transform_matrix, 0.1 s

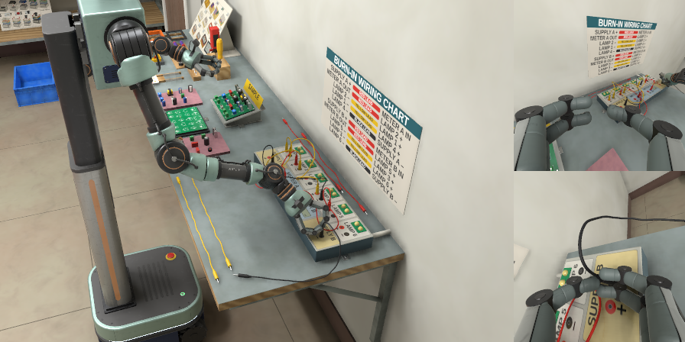R 546 -558 79, 53 -63 -58, -82 -18 -55, 0, tips 0 -8 128, 12 8 130, -12 3 128. L 423 147 323, 77 -54 -33, -57 -82 0, 18, tips 0 18 130, 12 -17 130, -12 -17 130. Base. Camera -64 -1645 1197, 27 76 -59, 94 -34 0
right matrix: -0.238 -0.817 0.526 0.546 -0.758 -0.183 -0.626 -0.558 0.608 -0.547 -0.576 0.079; gripper: 0.000; thumb: 0.000 -0.008 0.128; index: 0.012 0.008 0.130; middle: -0.012 0.003 0.128
left matrix: 0.270 -0.575 0.773 0.423 -0.188 -0.818 -0.543 0.147 0.944 0.001 -0.329 0.323; gripper: 0.018; thumb: 0.000 0.018 0.130; index: 0.012 -0.017 0.130; middle: -0.012 -0.017 0.130
base: 0.000 0.000 0.000

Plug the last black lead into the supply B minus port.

right matrix: -0.239 -0.815 0.527 0.546 -0.758 -0.182 -0.627 -0.558 0.607 -0.549 -0.574 0.079; gripper: 0.021; thumb: 0.000 -0.021 0.130; index: 0.012 0.019 0.130; middle: -0.012 0.016 0.130
left matrix: 0.268 -0.575 0.773 0.423 -0.189 -0.818 -0.543 0.147 0.945 -0.001 -0.328 0.323; gripper: 0.019; thumb: 0.000 0.019 0.129; index: 0.012 -0.017 0.131; middle: -0.012 -0.017 0.131
base: 0.000 0.000 -0.001
